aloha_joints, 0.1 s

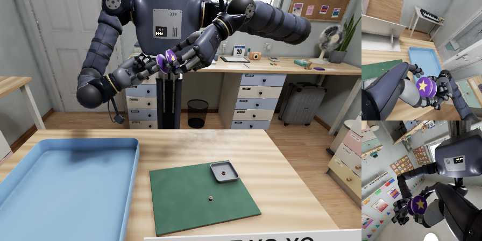R joints 33 19 -30 82 -36 83 -8, 486 3 352, 25 83 50, -96 29 1, 48, tips 16 18 123, 23 82 128, 7 80 125, -10 43 56, -22 42 51. L joints 79 53 -72 115 90 -49 88, 497 42 374, -26 -83 -49, -93 6 37, 66, tips 15 -6 125, 24 -87 126, 7 -87 126, -10 -40 66, -21 -40 59. Torso joints 771. Base. Camera 1038 56 504, -85 2 -52, 0 100 4
[1.386, 0.920, -1.260, 2.013, 1.573, -0.861, 1.528, 0.69, 0.015, -0.006, 0.125, 0.024, -0.087, 0.126, 0.007, -0.087, 0.126, -0.010, -0.040, 0.066, -0.021, -0.040, 0.059, 0.573, 0.329, -0.530, 1.436, -0.623, 1.449, -0.133, 0.50, 0.016, 0.018, 0.123, 0.023, 0.082, 0.128, 0.007, 0.080, 0.125, -0.010, 0.043, 0.056, -0.022, 0.042, 0.051, 0.771, 0.000, 0.000, 0.000]

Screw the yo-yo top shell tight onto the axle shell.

[1.515, 0.841, -1.319, 1.951, 1.644, -1.090, 1.840, 0.69, 0.015, -0.006, 0.125, 0.024, -0.087, 0.126, 0.007, -0.087, 0.126, -0.010, -0.040, 0.066, -0.021, -0.040, 0.059, 0.555, 0.412, -0.500, 1.618, -0.854, 1.308, -0.338, 0.35, 0.016, 0.051, 0.113, 0.023, 0.078, 0.128, 0.006, 0.053, 0.115, -0.010, 0.043, 0.056, -0.022, 0.042, 0.051, 0.769, 0.000, 0.000, 0.000]
